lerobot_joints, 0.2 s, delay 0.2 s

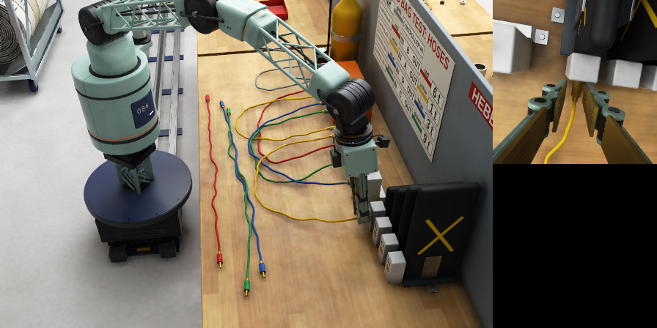R joints 14 65 42 3 62 -51, 1128 -266 860, 18 0 -98, 58 -81 11, 28. Torso joints 34. Base. Camera 1418 -1262 1895, -41 64 -65, 86 51 -4
{"j1.pos": 14.3, "j2.pos": 65.3, "j3.pos": 42.3, "j4.pos": 2.7, "j5.pos": 62.5, "j6.pos": -51.3, "grip.pos": 16, "t1.pos": 33.5, "forward.pos": 0.0, "left.pos": 0.0, "turn_left.pos": 0.0}

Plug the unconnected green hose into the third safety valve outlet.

{"j1.pos": 14.6, "j2.pos": 61.5, "j3.pos": 47.1, "j4.pos": 2.6, "j5.pos": 62.2, "j6.pos": -54.4, "grip.pos": 16, "t1.pos": 33.6, "forward.pos": 0.0, "left.pos": 0.0, "turn_left.pos": 0.0}
